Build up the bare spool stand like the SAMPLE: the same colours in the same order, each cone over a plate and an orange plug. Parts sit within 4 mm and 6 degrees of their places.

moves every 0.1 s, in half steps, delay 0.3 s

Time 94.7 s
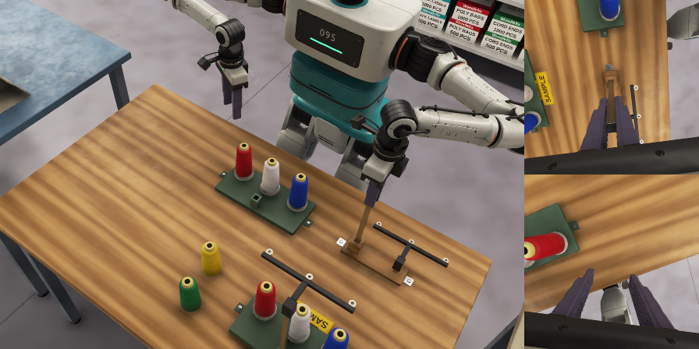C550 R484750521500600500458500591059e437681580 L571728423500600501557499582012e644677432

L410476547
L406484547
L404488549
L404490549
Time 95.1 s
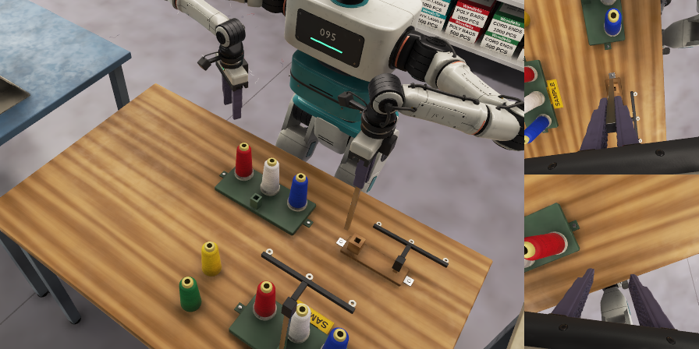C550 R484750521500600500458500591059e437681580 L561717429501600500557499582012e632670429

L404492549
L404494549e404478513
L404496549e406478521
L404498549498500502500e406484527
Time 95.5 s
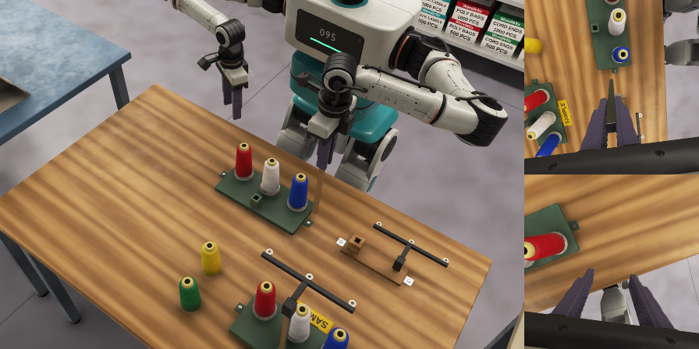C550 R484750521500600500458500591059e437681580 L540714439501600501557499582012e610665426

L406508549e408494531
L414518545e418504531
L436530532e442510524
L462536518
